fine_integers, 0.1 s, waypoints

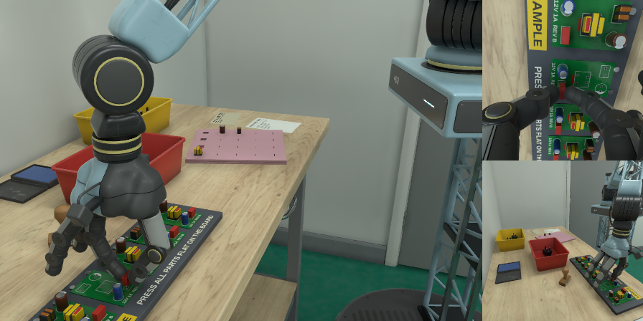R 682 446 47, 4 -1 -100, 96 -29 4, 4, tips 0 -16 175, 30 100 174, 0 12 178, -30 100 174. Camera 507 962 431, 2 -92 -39, -100 -2 0
68227,44642,4721,24936,18540,422,404,0,-1554,17540,3034,10013,17382,0,1180,17788,-3034,10047,17381

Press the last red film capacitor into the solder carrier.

68178,44676,4357,24936,18537,433,0,0,-1093,17368,3034,9977,17400,0,404,17501,-3034,10099,17305
